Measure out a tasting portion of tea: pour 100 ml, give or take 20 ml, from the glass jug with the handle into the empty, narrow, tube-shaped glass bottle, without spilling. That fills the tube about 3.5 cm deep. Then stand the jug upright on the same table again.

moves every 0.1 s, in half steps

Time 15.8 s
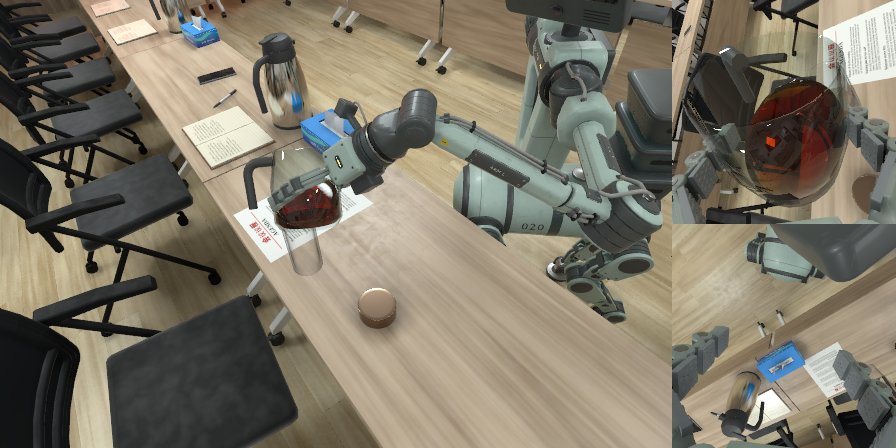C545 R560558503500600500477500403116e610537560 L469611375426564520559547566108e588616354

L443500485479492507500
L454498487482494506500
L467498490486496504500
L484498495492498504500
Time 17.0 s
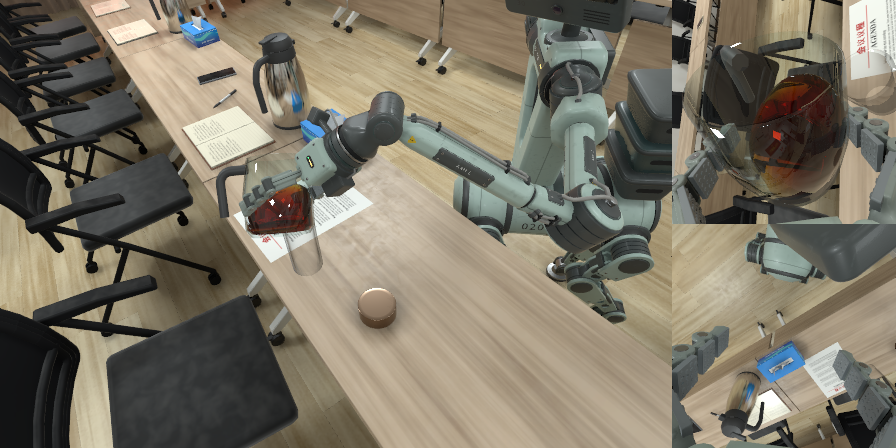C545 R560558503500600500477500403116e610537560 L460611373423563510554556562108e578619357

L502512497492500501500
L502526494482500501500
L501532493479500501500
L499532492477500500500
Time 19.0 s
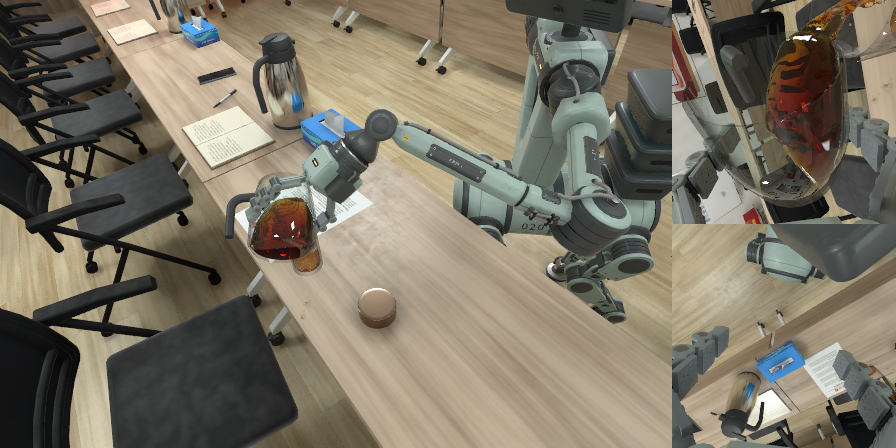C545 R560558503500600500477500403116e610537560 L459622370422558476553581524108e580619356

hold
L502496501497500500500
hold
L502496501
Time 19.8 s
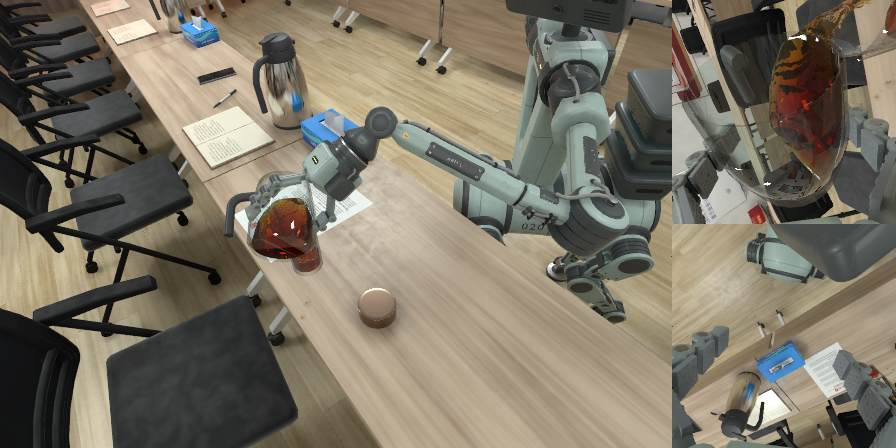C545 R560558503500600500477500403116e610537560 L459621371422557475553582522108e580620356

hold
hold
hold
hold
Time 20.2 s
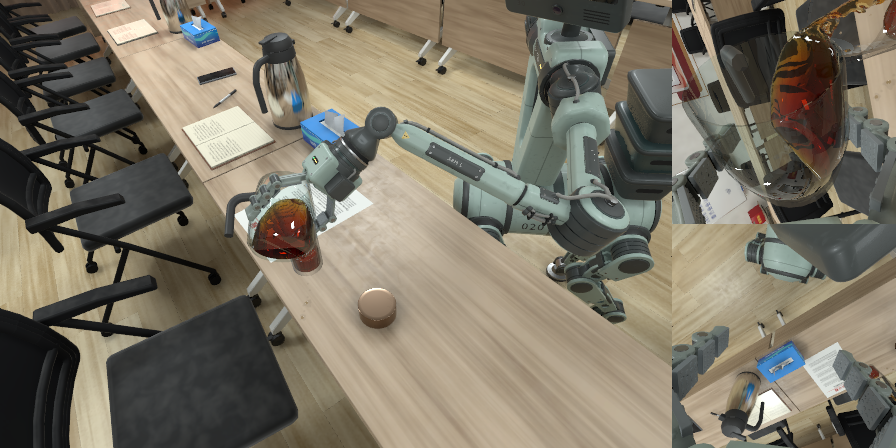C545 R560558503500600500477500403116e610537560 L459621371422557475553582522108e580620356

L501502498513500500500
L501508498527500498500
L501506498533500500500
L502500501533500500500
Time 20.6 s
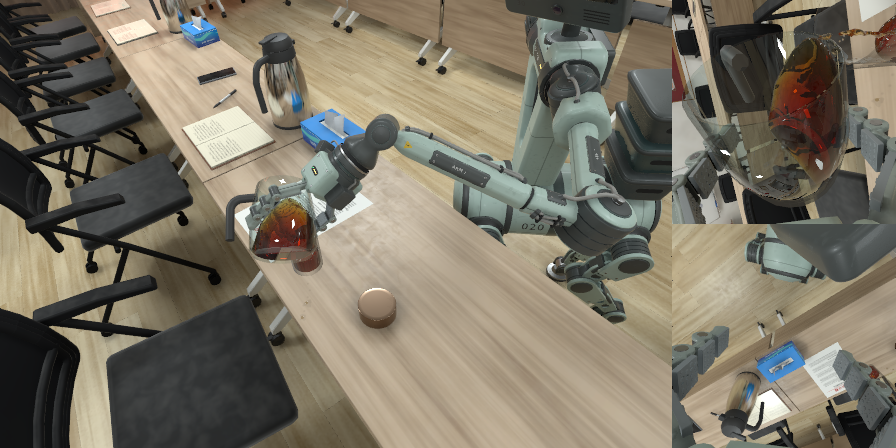C545 R560558503500600500477500403116e610537560 L459623370422561487553576538108e581619355

L503486502533500500500
L502470504531500499500
L502456507531500499500
L502452507531500499500
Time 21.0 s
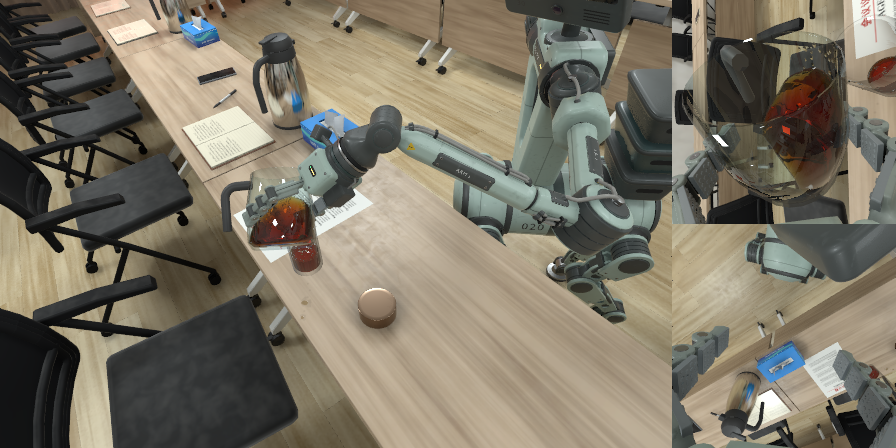C545 R560558503500600500477500403116e610537560 L459617371423564503554563556108e581619356

L501458506526500500500
L501464506517498501500
L502480504
L502492501502500501500
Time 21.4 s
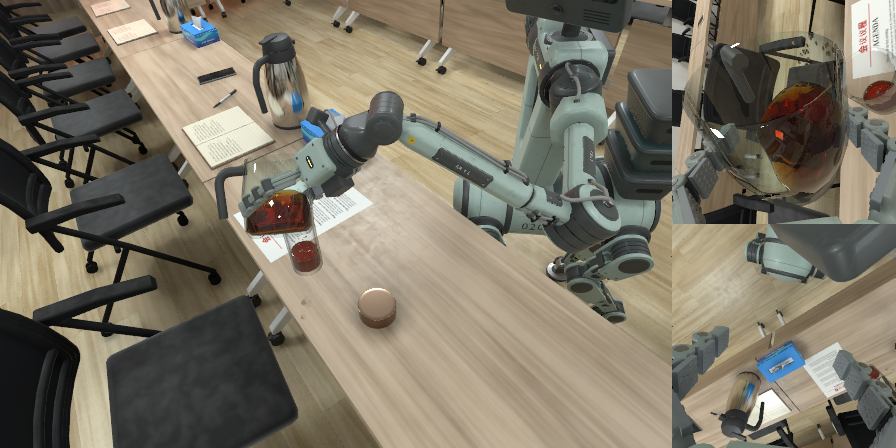C545 R560558503500600500477500403116e610537560 L460611372423563509554556563108e577619357

hold
hold
hold
L526494505507502498500
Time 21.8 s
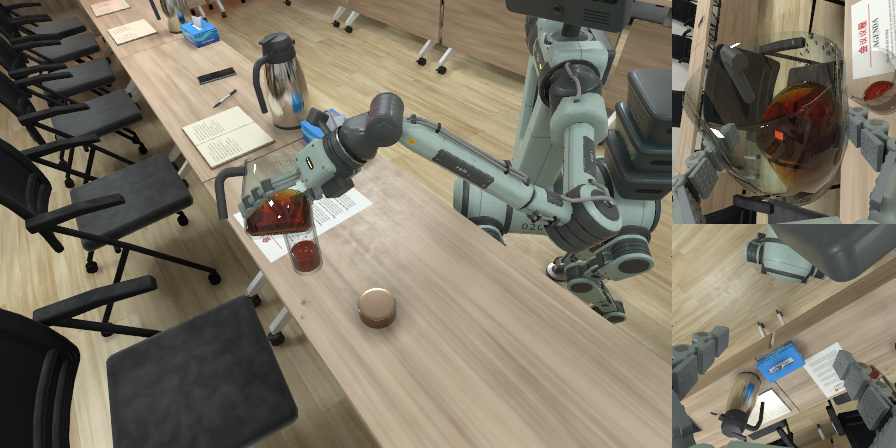C545 R560558503500600500477500403116e610537560 L460611372423563510554556563108e577619357

L553492511517506495500
L574490515525508494500
L588492521529510492500e581480478
L599494522530512491500e592478483
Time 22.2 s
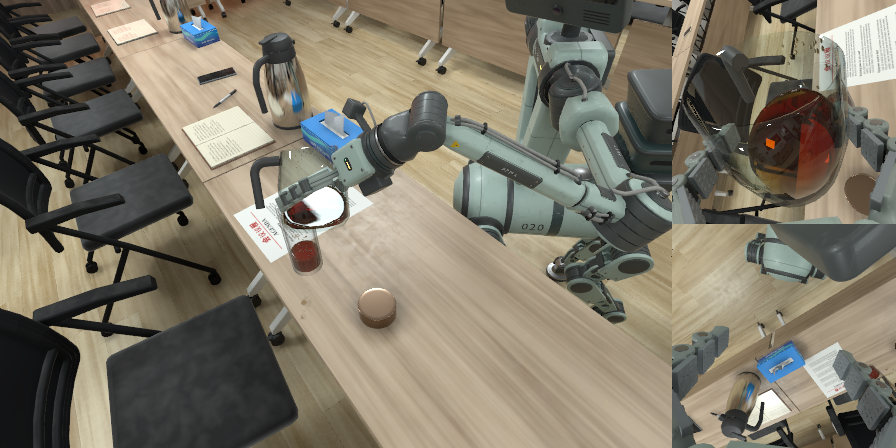C545 R560558503500600500477500403116e610537559 L477610376427563527561540569108e592615353

L604496523532514492500e601482488
L605502525532516492500e599488494
L607506523532516492500
L607512523531518494500
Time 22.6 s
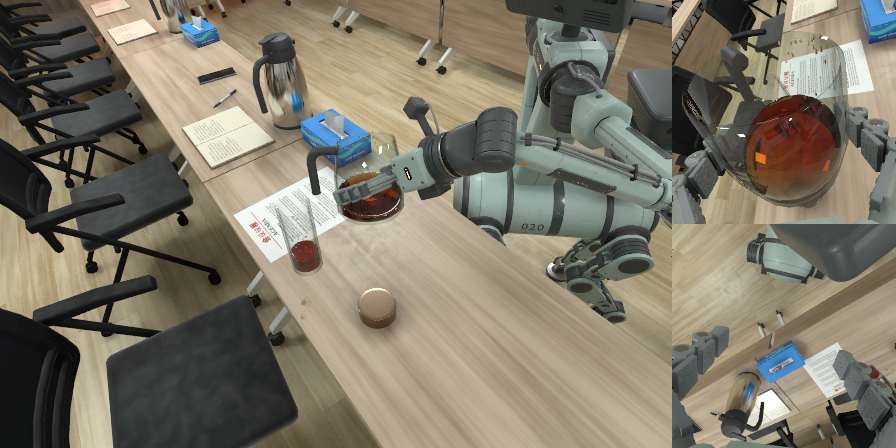C545 R560558503500600500477500403116e610537559 L500611381435557550570520569108e615612351

L604518523529518495500
L601528524528520494500
L599538522525522494500
L594550520522520495500e566538516
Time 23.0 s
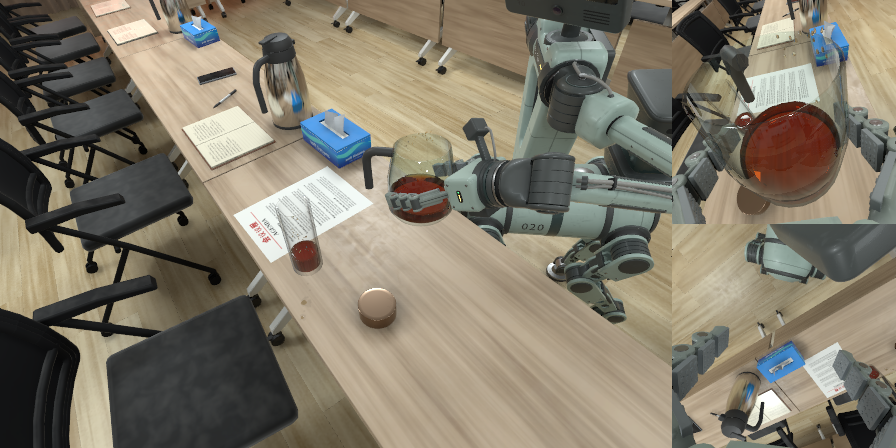C545 R560558503500600500477500403116e610537559 L522619386445547569579505561108e634616354

L585560518518520496500e558538520
L574572515511522499500e546530519
L566582514504522498500e538528517
L553590511501520498500
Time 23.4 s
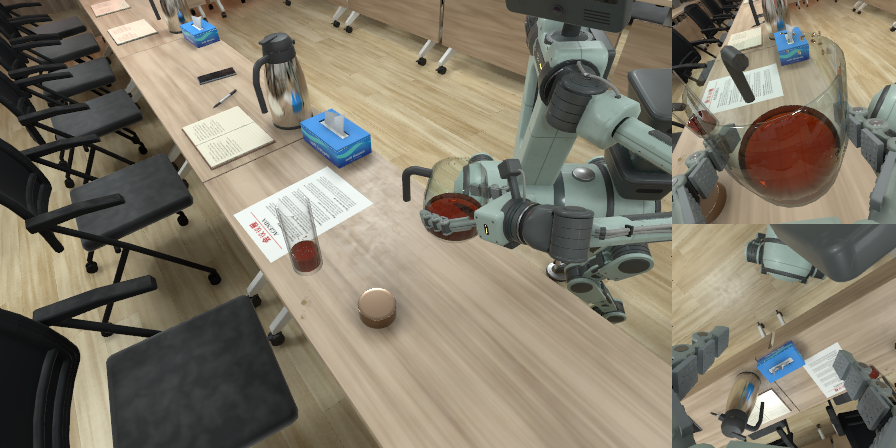C545 R560558503500600500477500403116e610537560 L538636389456541580588500548108e646625358

L541594509500516497500
L528592507498510499500
L518582504498506499500
L510564500
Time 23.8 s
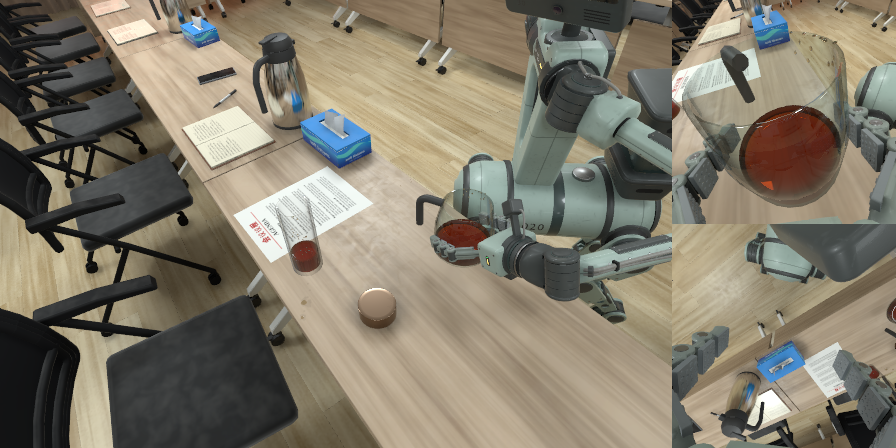C545 R560558503500600500477500403116e610537560 L543656390462541583591499542108e649628360

L506546499e503512502
L503528500
L502514501
L502510501
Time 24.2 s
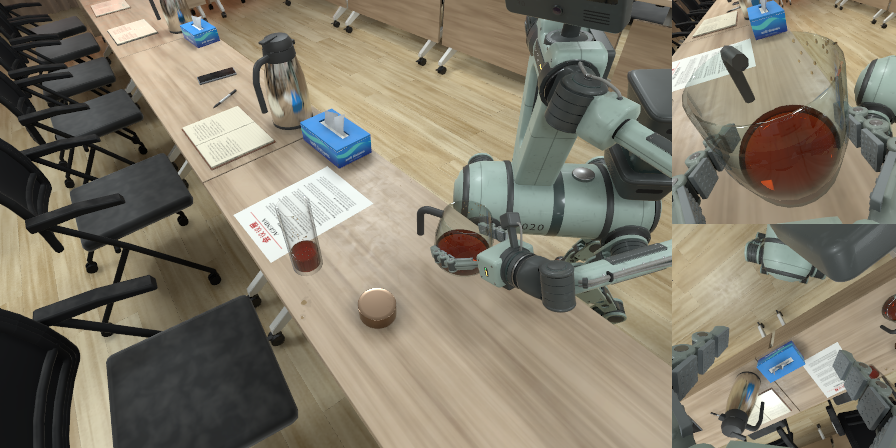C545 R560558503500600500477500403116e610537559 L544662390462542583591499542108e649630360

L503510500
L501508498
L500508500
L500504500
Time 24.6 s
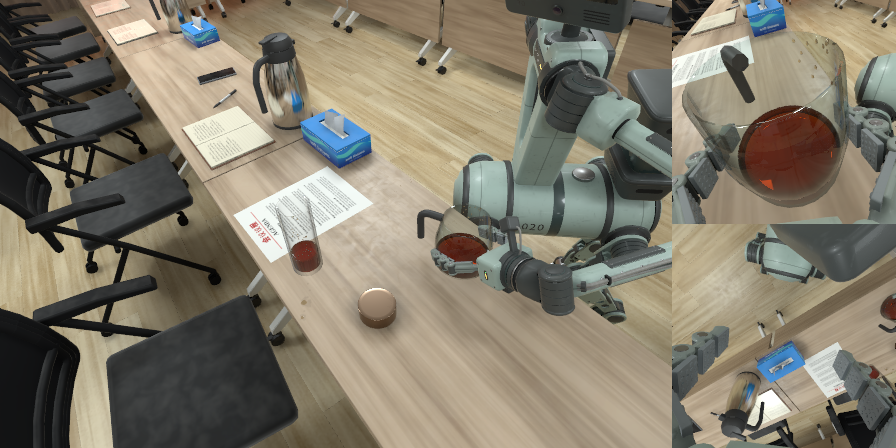C545 R560558503500600500477500403116e610537559 L544664390462542583591499542108e649630360

hold
hold
L500502500500500500510
hold
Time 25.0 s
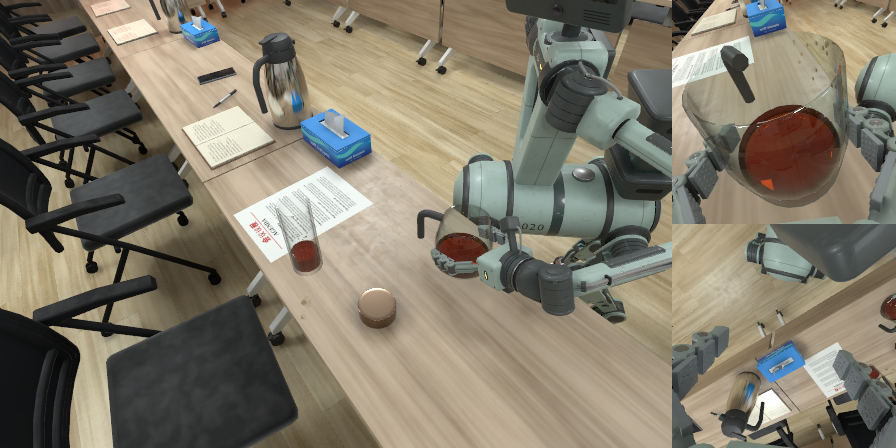C545 R560558503500600500477500403116e610537559 L544664390462542583591499542108e649630360

hold
hold
hold
hold
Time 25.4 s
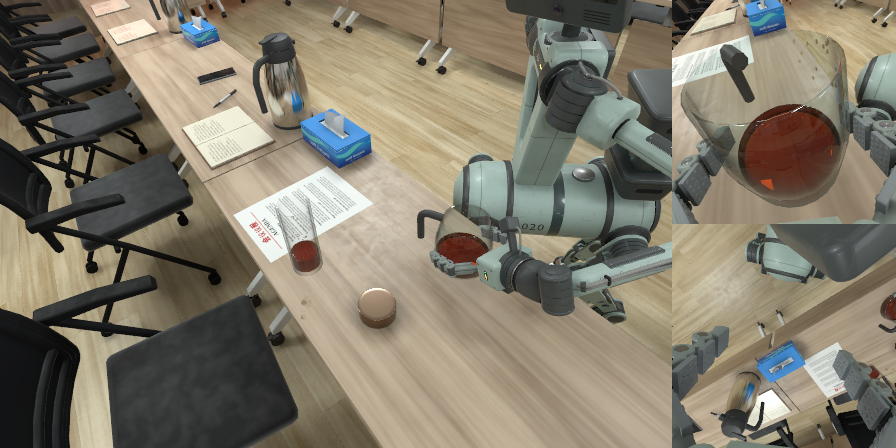C545 R560558503500600500477500403116e610537559 L544664390462542583591499542116e649630360

L503496492
L509488479
L516482464
L522476453
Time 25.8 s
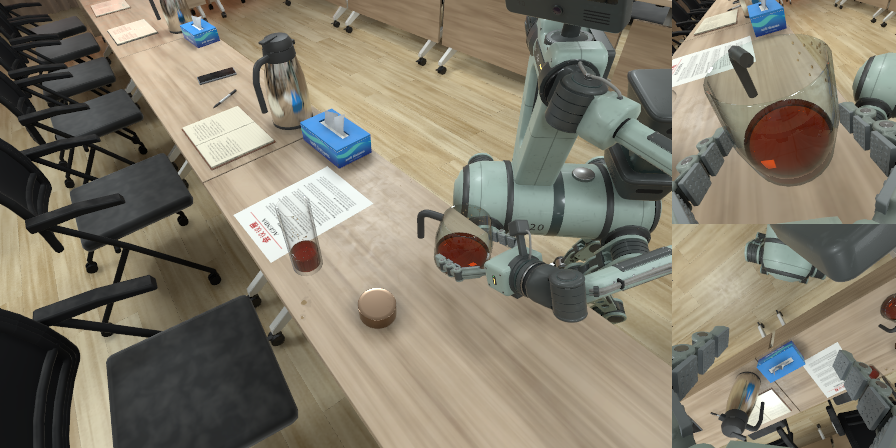C545 R560558503500600500477500403116e610537559 L546661384462542583591499542116e650630361

L526468444
L530460437e506494502
L530450432e497494498
L530440432
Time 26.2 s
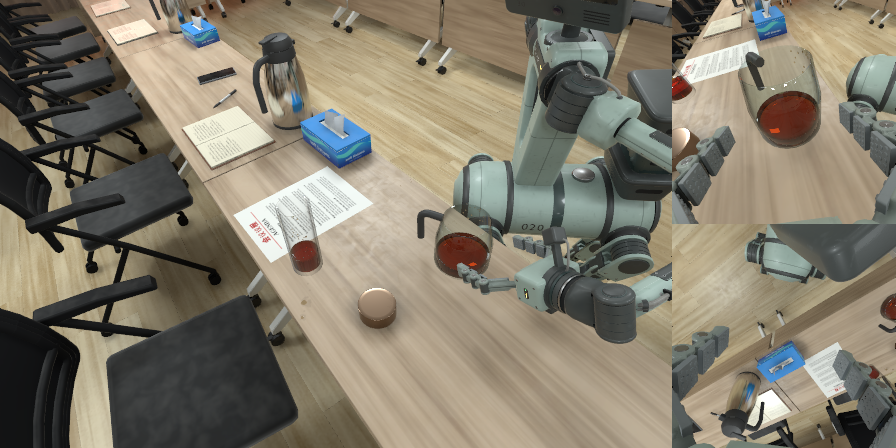C545 R560558503500600500477500403116e610538559 L553651370462542583591499542116e651628361

L526434444
L522432456
L516436467
L509446476
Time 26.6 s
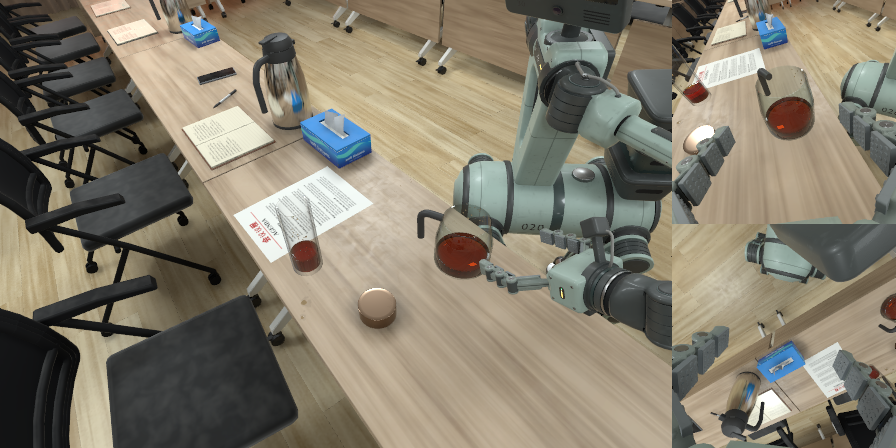C545 R560558503500600500477500403116e610538559 L558637360462542582591499542116e649623360

L503464487
L501484496
hold
hold
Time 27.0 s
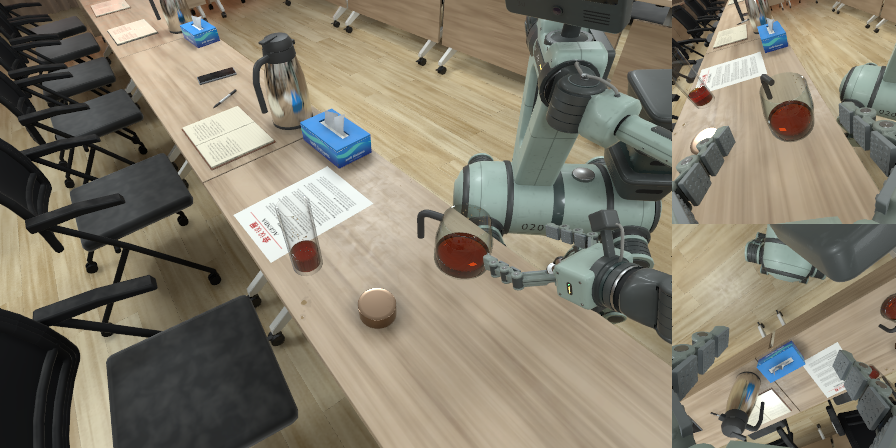C545 R560558503500600500477500403116e610538559 L558634359462542583591499542116e648621359

hold
hold
hold
L498502499
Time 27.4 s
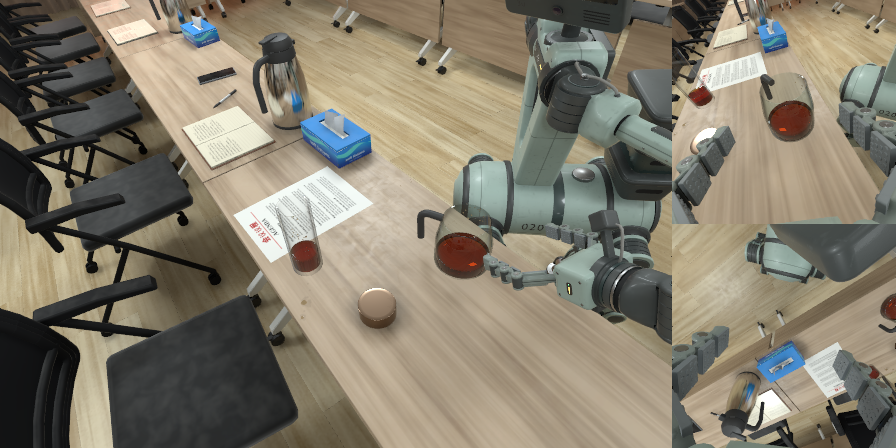C545 R560558503500600500477500403116e610538559 L558634359462542583591499542116e648621359

hold
hold
hold
hold
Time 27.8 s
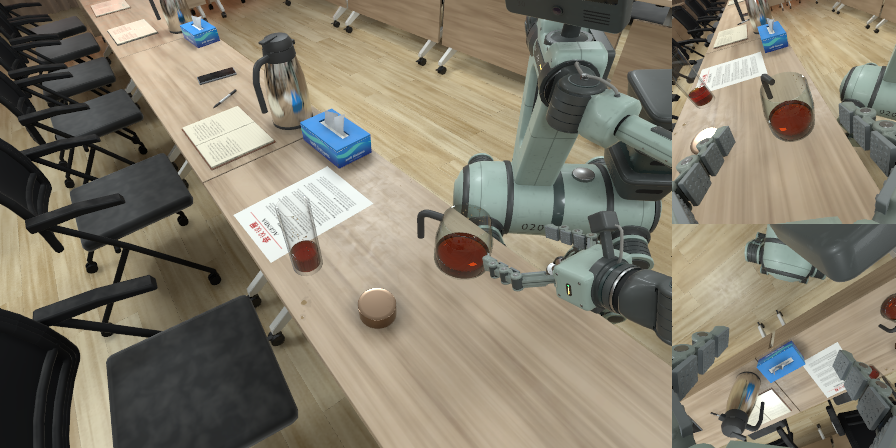C545 R560558503500600500477500403116e610538559 L558634359462542583591499542116e648621359

hold
hold
hold
hold
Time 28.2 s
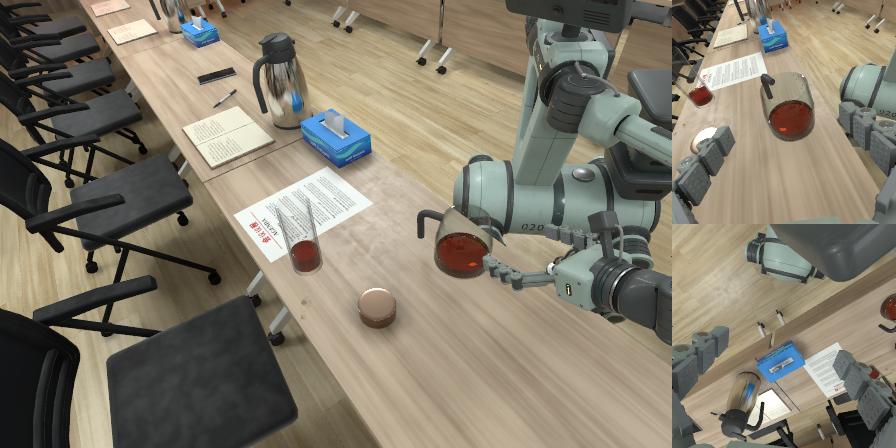C545 R560558503500600500477500403116e610538559 L558634359462542583591499542116e648621359

hold
hold
hold
hold
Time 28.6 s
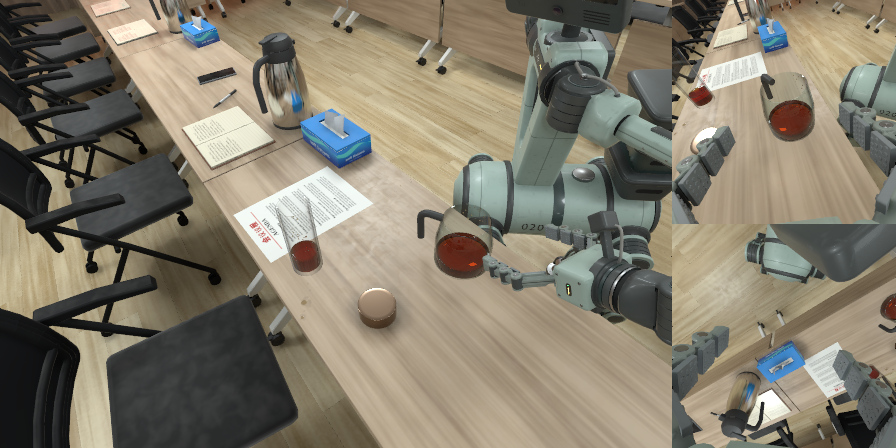C545 R560558503500600500477500403116e610538559 L558634359462542583591499542116e648621359

hold
hold
hold
hold
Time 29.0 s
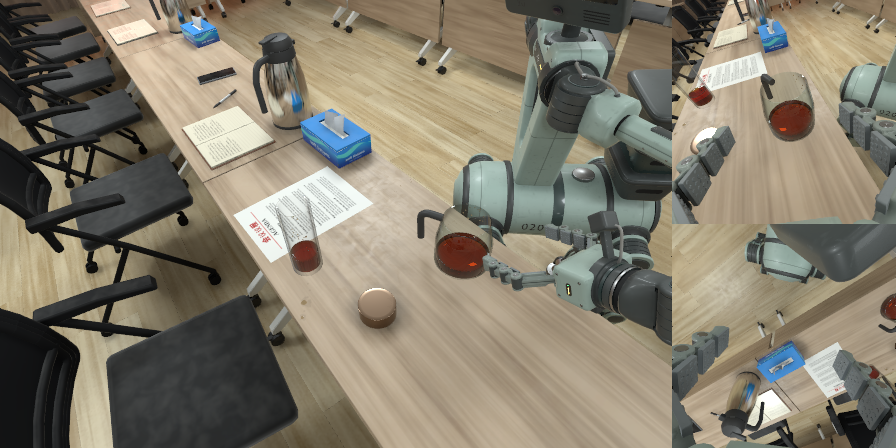C545 R560558503500600500477500403116e610538559 L558634359462542583591499542116e648621359

done
